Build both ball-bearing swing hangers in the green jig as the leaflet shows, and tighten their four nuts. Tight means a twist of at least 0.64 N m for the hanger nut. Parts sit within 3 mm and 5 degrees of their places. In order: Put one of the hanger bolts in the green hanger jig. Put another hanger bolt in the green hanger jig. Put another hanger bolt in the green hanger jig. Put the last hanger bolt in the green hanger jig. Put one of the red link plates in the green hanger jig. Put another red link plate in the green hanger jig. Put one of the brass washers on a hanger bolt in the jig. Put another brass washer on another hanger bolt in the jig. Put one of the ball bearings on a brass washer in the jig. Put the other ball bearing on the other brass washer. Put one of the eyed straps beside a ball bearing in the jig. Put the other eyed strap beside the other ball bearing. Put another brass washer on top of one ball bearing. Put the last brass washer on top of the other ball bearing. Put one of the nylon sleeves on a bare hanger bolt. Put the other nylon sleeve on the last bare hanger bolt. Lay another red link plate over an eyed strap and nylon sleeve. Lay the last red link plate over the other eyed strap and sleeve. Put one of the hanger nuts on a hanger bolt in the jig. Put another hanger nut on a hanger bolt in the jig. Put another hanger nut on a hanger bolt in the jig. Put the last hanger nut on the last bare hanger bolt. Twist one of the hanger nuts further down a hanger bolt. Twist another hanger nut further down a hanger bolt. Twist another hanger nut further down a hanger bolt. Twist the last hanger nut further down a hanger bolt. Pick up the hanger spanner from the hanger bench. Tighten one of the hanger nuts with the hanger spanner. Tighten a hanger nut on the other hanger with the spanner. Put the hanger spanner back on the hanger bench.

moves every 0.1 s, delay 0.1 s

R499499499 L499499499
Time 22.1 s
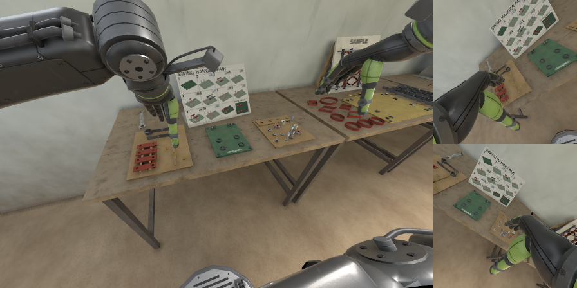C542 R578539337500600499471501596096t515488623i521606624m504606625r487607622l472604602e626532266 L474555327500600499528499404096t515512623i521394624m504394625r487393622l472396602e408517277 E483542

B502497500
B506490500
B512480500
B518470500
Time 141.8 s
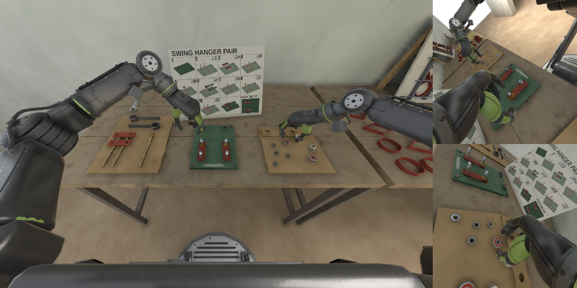C550 R574606348500600500418500558040t515519625i524574626m506574625r490541566l479539559e627548269 L478591344498600493404500527063t517497624i519404626m503434617r490460566l479461559e405558304 E500550

Lt498513499i505490498m503464508
Lt498506499m502481501
hold
Lm500495500
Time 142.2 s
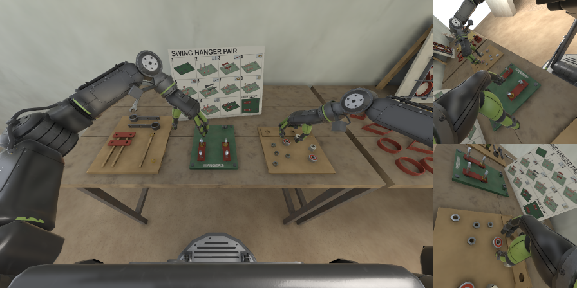C550 R574606348500600500418500558040t515519625i524574626m506574625r490541566l479539559e627548269 L478591344498600493404500527096t515512623i524396625m506395626r490460566l479461559e405558304 E500550

hold
L498499499500499500500t500495501i500505500m500506499
L492499502500494500500t500484501i500512500m500512499
L486500505500488500500
L478500509500481501500t500487500m500513500
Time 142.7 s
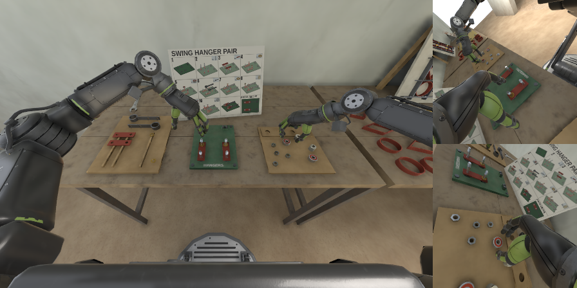C550 R574606348500600500418500558040t515519625i524574626m506574625r490541566l479539559e627548269 L476591345498600493402500521083t515502625i524406627m506402625r490460566l479461559e402558302 E500550

L472500513500475501500t500488500i500508499m500513501
L466501515501469501500t500486500i500513500m500513500e473496479
L463503517501466501500t500486500i500513500m500512500e472495476
L462503518501465501500t500489500i500512500m500512500e476495478
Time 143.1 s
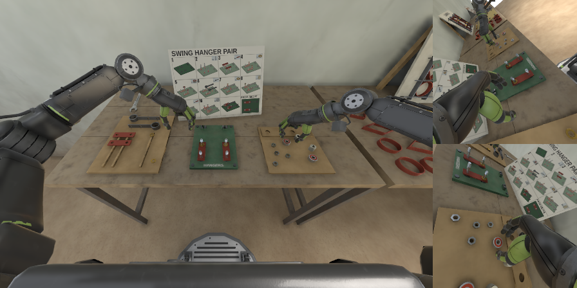C550 R574606348500600500418500558040t515519625i524574626m506574625r490541566l479539559e627548269 L463593351500600493402498480054t515486624i524417625m506417625r490460566l479461559e392557293 E500550

L462505518501465501500t500491500i500512500m500512500
L462505518502465501500t500492500i500512500m500512500
L462507518502465502500t500501500i500502500m500501500
L463508518502465502500t501490498i499505499m500505499r500500499l500500499
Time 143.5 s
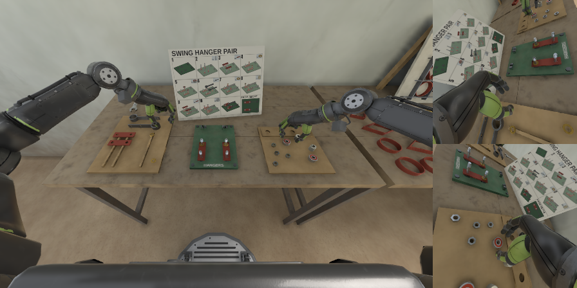C550 R574605348500600500418500558040t515519625i524574626m506574625r490541566l479539559e628548269 L447595360501600494426497433028t515475624i524432625m506431625r490460566l479461559e384556285 E500550

L463509518502465501500t500497500i500504500m500504500r500500501l500500501
L465509517502467501500i500504500m500505500l500500501
L466509516502469501500t500499500i500501500m500501500r500500501l500500501e497498496
L472508514502474502500t502481494i499508497m500509496r500499498l500500498e500498500
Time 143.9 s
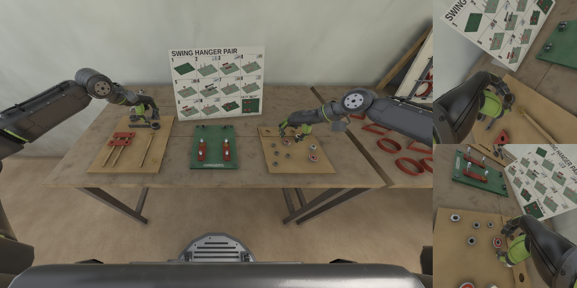C550 R574606348500600500418500558040t515519625i524574626m506574625r490541566l479539559e628548269 L429600369501600498473498404021t515472624i524435625m506435625r490460566l479461560e381555281 E500550

L478507511501479502500t500499500i500499500m501500500r499500500l500500499e501501501
L487511506501486501500t501492498i500504499m500505499r500500498l500500498e501503501
L493514502501493500500t499509503i501495502m500496502r500500501l500500501
L498509500t499506502i500499501
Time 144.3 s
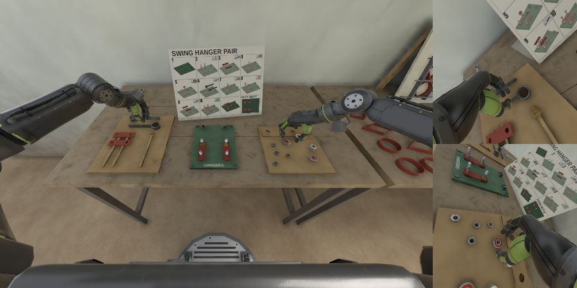C550 R574606348500600500418500558040t515519625i524574626m506574625r490541566l479539559e628548269 L423605373500600500495500400010t516464623i523438624m506439624r490460565l478461558e381556282 E500550

Lt499507502
L500499499
L500499499
R500500499
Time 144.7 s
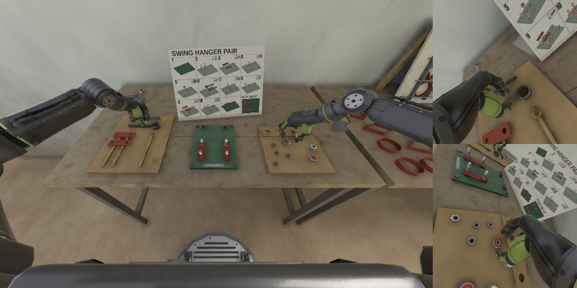C550 R574605348500600500418500558040t515519625i524574626m506574625r490541566l479539559e628548269 L422606373500600500496500400019t515470624i523436625m506436625r490460566l478461560e381557282 E500550

R498506498
R497512498
R497514498
R499512499
